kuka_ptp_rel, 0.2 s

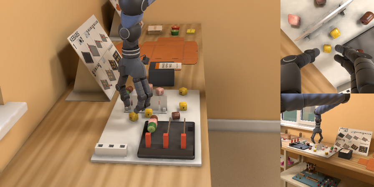R joints 104 10 -112 99 -68 10 19, 714 99 75, 0 0 -100, -94 34 0, 40, tips 0 -32 177, 15 30 179, -15 31 178. Torso joints 712. Base. Camera 147 1182 651, 41 -82 -40, -90 -43 -4

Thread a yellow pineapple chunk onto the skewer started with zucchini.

PTP_REL {A1 -1.37, A2 -0.33, A3 -0.63, A4 -0.64, A5 0.62, A6 -1.18, A7 -0.32}
GRIP(39.3)
SET_index({index_x 0.0, index_y -1.8, index_z 0.1})
SET_middle({middle_x 0.0, middle_y -1.3, middle_z 0.1})
